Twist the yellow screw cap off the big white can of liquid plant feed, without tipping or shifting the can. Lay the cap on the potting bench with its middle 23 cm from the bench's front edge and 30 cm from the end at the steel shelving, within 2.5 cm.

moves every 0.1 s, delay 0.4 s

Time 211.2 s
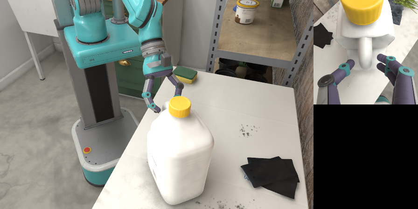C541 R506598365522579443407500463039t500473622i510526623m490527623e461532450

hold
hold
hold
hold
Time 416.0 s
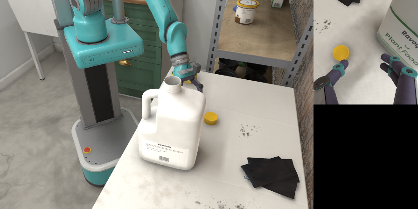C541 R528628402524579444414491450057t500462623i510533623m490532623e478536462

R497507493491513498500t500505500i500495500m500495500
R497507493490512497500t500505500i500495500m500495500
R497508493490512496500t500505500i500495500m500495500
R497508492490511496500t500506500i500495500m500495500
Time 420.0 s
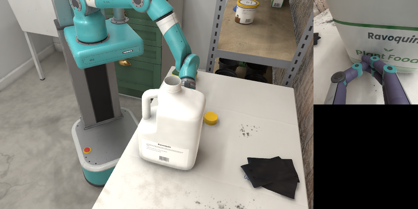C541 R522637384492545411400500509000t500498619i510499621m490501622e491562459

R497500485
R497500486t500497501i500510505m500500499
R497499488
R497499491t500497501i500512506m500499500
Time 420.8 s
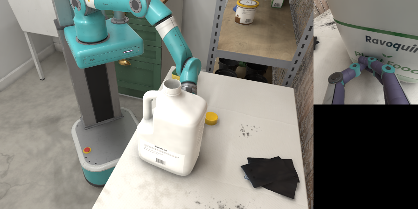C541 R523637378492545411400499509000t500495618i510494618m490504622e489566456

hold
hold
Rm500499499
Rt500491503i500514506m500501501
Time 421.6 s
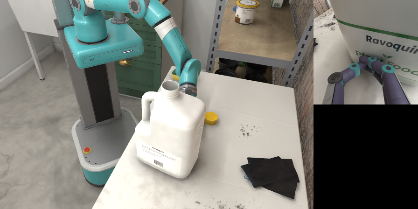C541 R522637376492545411400500509000t500494618i510495619m490502623e489566455

Rt500493501m500499499
Rt500505497i500500499m500491495
Rt500518491i500491494m500483490
Rt500526485i500485490m500479487
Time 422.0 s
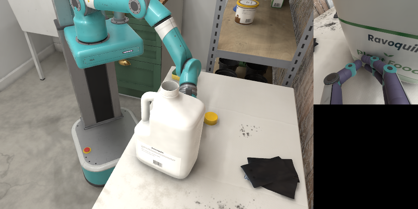C541 R523637377492545411400500509001t500486620i510499621m490503624e489566456

Rt500519489m500485491
Rt500509496i500493497m500492496
Rt500501500i500499500m500499499
Rt500495503i500504503m500504502
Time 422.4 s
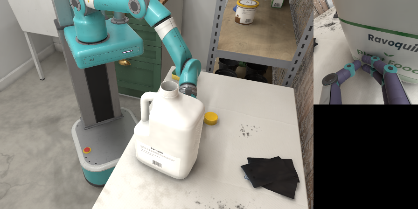C541 R522637376492545411400500509000t500488618i510498620m490496620e489566455

Rt500489504i500508504m500508504
hold
Rm500506503
Rt500503499i500499500m500499499
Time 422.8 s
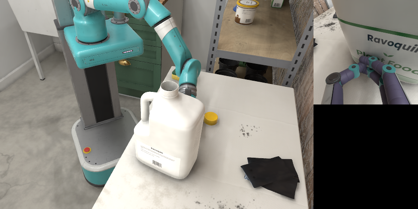C541 R522637376492545411400500509000t500494616i510496619m490493618e489566455

Rt500516493i500491495m500489493
R499500497500501500500t500525487i500483490m500482488
R500500494500502500500t500519489i500486491m500485490
R501500492500503500500t500509496i500493496m500492496
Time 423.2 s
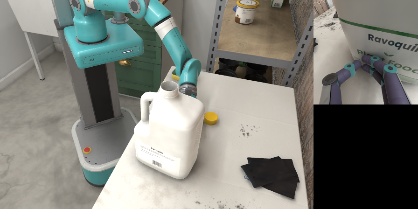C541 R522637376492545411400500509001t500484620i510500621m490500622e489566455

R501500491500504500500t500501500i500499500m500498500
R500500489500504500500t500495503i500505504m500503502
R499500487500504500500t500490504i500510505m500507503
R499500486500504500500i500510506
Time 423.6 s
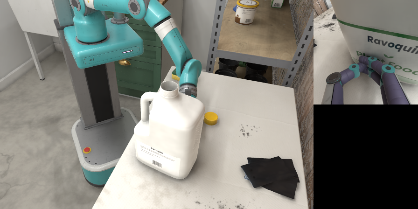C541 R522637375491545411401500510000t500495616i510494618m490494618e489567455

R497500485500504500500t500492502
R497500485500504500500
R497500486500504499500i500511506
R496500488t500501500i500510505m500499500
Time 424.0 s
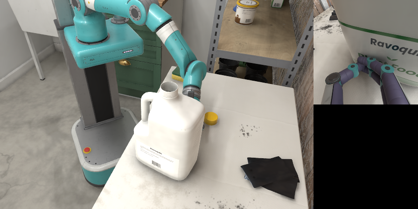C541 R523637373486545412401500515000t500491618i510493617m490496620e489572455

R496500490500502500500t500512495i500502501m500491495
R497500492t500522489i500495496m500483490
R497500494t500522487i500493495m500483489
R498500496t500512494i500498499m500492496
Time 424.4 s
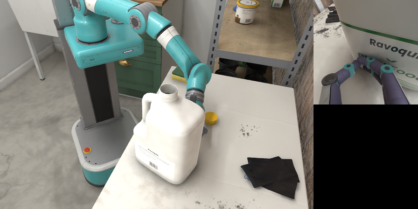C541 R524637369481545413402500521000t500484620i510492617m490501622e489580454

Rt500503498i500504502m500498499
Rt500496502i500509505m500504502
R498500498t500490504i500513507m500508504
R499500499
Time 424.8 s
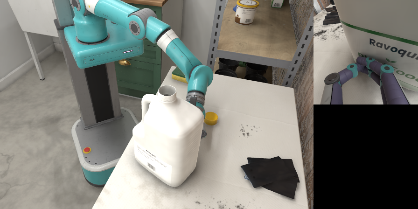C541 R523637367479545413403500523000t500492617i510491616m490494618e488583453

Rt500493502
Rm500502501
Rt500509496i500502500m500493496
R498500498t500520490i500493495m500485491
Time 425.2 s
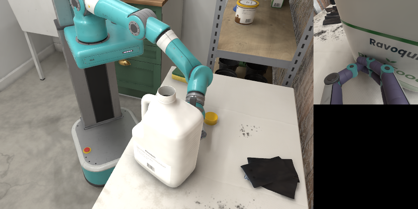C541 R523637366480545413403500523000t500489618i510492617m490496620e488583453

R498500498t500525487i500488492m500481488
Rt500517491i500490494m500487492
Rt500508497i500495498m500494497
Rt500500501i500501501m500499500
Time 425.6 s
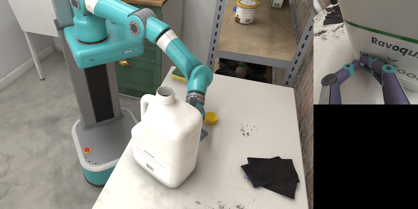C541 R523637366480545413403500523000t500487619i510496619m490498621e488583453

Rt500494503i500506503m500504502
Rt500490503i500509504m500507503
Ri500508504
Rt500493502m500505502
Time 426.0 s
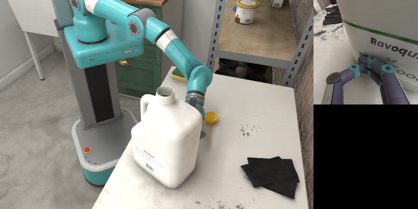C541 R523637366480545413403500523000t500494616i510494618m490493618e488583453

Rt500502499i500502501m500499499
Rt500515494i500494496m500490494
Rt500525487i500486491m500482489
Rm500484490
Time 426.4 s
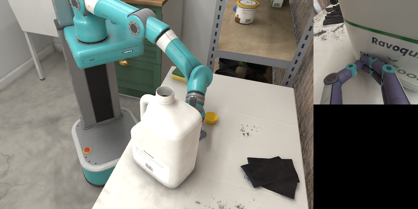C541 R523637366480545413403500523000t500486619i510497620m490499621e488583453

Rt500511494i500492495m500491495
R500500501t500502499i500497499m500497499
R502499506t500496502i500502502m500502502
R504498513t500490504i500507504m500507504
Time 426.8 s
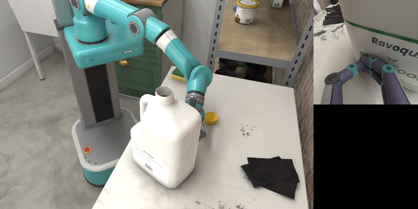C541 R523637366480545413403500523000t500495616i510495619m490495619e488583453

R505497523500497500500i500507503m500507503
R503496531500493500500
R496495534500489500500t500502499i500498499m500499499
R488497531500485500500t500515493i500488493m500489493
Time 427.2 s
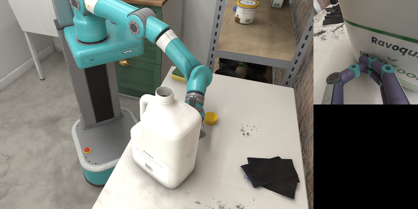C541 R523637367480545413403500523000t500493617i510496620m490495620e488582453

R482499526500482500500t500524486i500481488m500481488
R478501522501482500500t500520489
R477501519501482501500t500510495i500491495m500491495
R478501517500482501500t500502500i500498499m500498499
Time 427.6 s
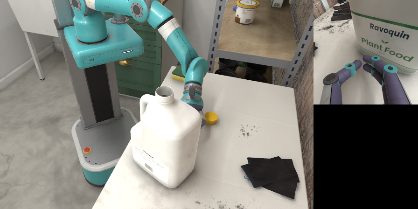C541 R524635378488544411401500513001t500486620i510501622m490501622e490567457

R479501516500481500500t500496502i500503502m500503502
R479501515500481500500t500490504i500507504m500507504
R479501515500481500500i500506503m500506503
R479501514500481500500t500492503
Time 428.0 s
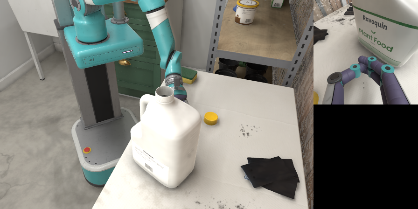C541 R515635389514544412401500484000t500496616i510494619m490494619e484550456

R477501512500481500500t500502499i500498498m500498498
R475501509500481500500t500515493i500488493m500488493
R473501502500482500500t500524486i500481488m500481488
R471501494500482499500t500520488i500484490m500484490
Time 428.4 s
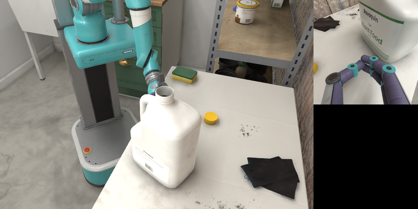C541 R508635395534544417408500462000t500489619i510500622m490499622e478546452

R471502484500482499500t500511494i500491495m500491495
R474503478500484500500t500502499i500498499m500498499
R482503477t500496502i500503502m500503502
R491503480500496500500t500490504i500508504m500508504
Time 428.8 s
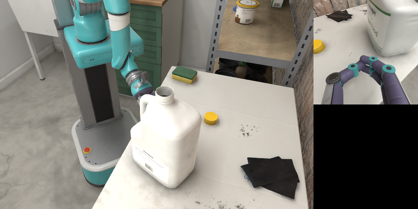C541 R498635398555544429421500439000t500493617i510496619m490496620e465545443

R498502484
R501502488
Ri500502501m500502501
R501500498t500510496i500492496m500492496
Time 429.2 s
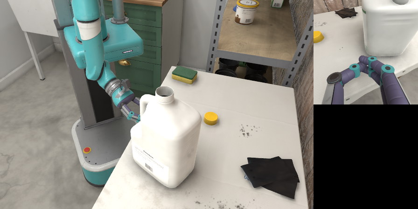C541 R488636391568544441435500424000t500494617i510496620m490495620e447546434

Rt500521489i500484490m500484490
Rt500524486i500481488m500481488
Rt500515491i500488492m500488492
Rt500505498i500495497m500495497
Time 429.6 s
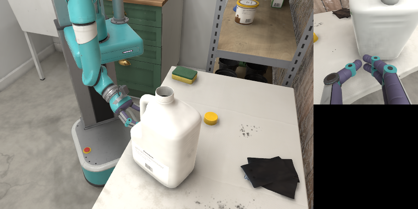C541 R488637386569544442436500423001t500486620i510502623m490502623e445548433

Rt500498501i500501500m500501500
Rt500492503i500505503m500505503
Rt500490503i500506503m500506503
Ri500505503
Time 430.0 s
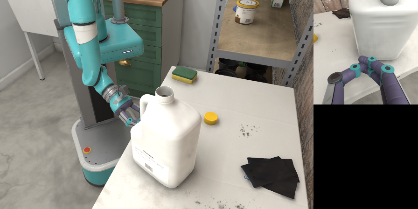C541 R488637386569544442436500424000t500496616i510494619m490494619e445548433

hold
Rt500505499i500496498m500497498
Rt500517493i500487493m500488493
Rt500524486i500481487m500481488
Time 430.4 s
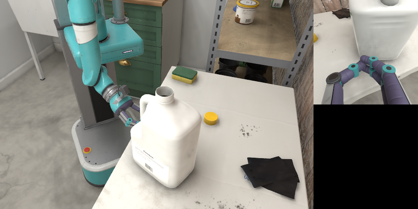C541 R488637386569544442436500424000t500491618i510498621m490498621e445548433

Rt500519489i500485490m500485491
Rt500509495i500492495m500492495
Rt500501500i500499500m500499500
Rt500495502i500504502m500504502
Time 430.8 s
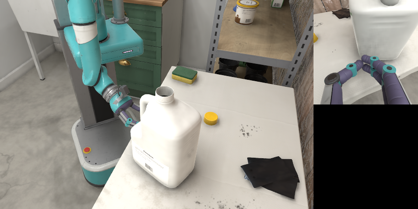C541 R488637386569544442436500424000t500491619i510498621m490498620e445548433

Rt500490504i500507504m500507504
Ri500506503
hold
Rt500499500i500501500m500500499
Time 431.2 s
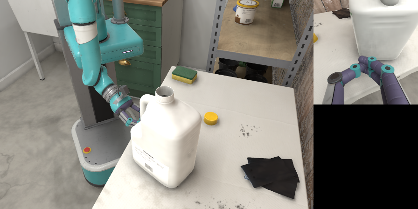C541 R488637386569544442436500424000t500495617i510495619m490495619e445548433

Rt500512494i500491494m500490494
Rt500523488i500482489m500483489
R502500499t500522487i500482488m500483489
R504501495t500513493i500489494m500490494
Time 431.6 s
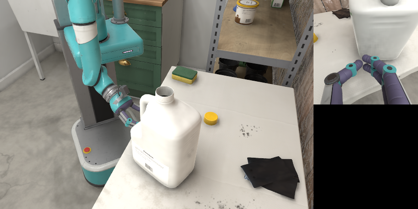C541 R488637386569544442436500424001t500486620i510501623m490501623e445548433

R506501492t500503498i500496498m500496498
R507501492t500497501i500502501m500502501
R507500492t500491503i500506503m500506503
R506500493t500491503i500507503m500507503
